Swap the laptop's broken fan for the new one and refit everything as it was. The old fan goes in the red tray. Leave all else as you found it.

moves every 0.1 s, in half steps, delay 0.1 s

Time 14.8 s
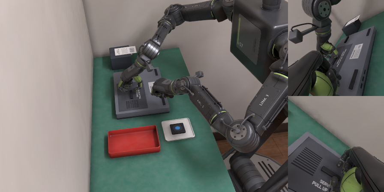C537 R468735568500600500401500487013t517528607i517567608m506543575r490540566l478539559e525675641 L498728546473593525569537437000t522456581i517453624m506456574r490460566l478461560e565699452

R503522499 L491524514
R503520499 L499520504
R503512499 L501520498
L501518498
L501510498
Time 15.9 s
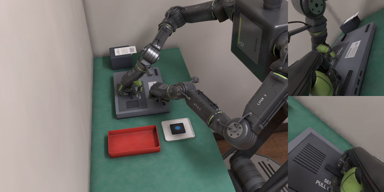C537 R468740568500600500401500487013t517527606i517566607m506543575r490540566l478539559e525678640 L495736550471592526568539438000t522456581i517454624m506456574r490460566l478461560e565703458

Li500497501
Ri500501501
Rt500504501i500495501 Li499497501
Rt500505500
Li499496501
Ri501495500
Rt500502500i500495500
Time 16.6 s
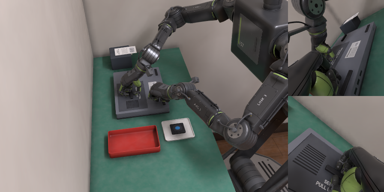C537 R468740568500600500401500487006t517532606i518562608m506543574r490540566l478539559e525678640 L495736550472592526568539438000t522456581i517453624m506456574r490460566l478461560e565703458

Rt500497500i500495500 Li499495501
Ri500495500
Ri500495500
Rt501503499i501497499 Li499494502
Rt501513495i502491494m500500497r500500498l501500498
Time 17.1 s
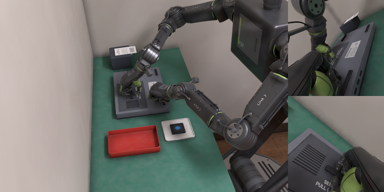C537 R468740568500600500401500487006t517529606i519556608m506543574r490540566l478539559e525678640 L495736550472592526568539438000t522456581i517454624m506456574r490460566l478461560e565703458

Rt502520490i503485488r500500497l501500497
Rt502519489i504482487m500500497
Rt502520489i504480487m500500497r500500497l501500497
Ri504480486m500500497r500500497
R502500501m500500497l500500498
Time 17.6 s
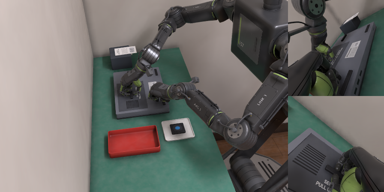C537 R468740568500600500401500487001t518534606i519556608m506543571r490540563l479539556e525678640 L495736550472592526568539438000t522456581i517453624m506456574r490460566l478461560e565703458

R502488501t503520488m500500497r500500497l500500498 Li499494501
R502474501
R502474501m500500497r500501497l500501498
R502488501 Li499493502
Rm500500497r500501498l500501498 Li499492502
